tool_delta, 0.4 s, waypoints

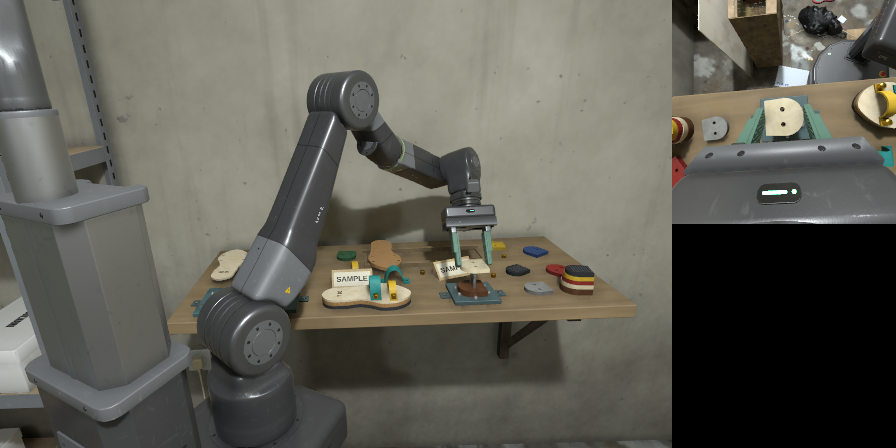R 282 375 819, -1 84 -55, -100 0 2, 55. Base. Camera 461, -2 32 95, 100 6 0

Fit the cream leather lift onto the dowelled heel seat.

R498501502500500500490 B500500500
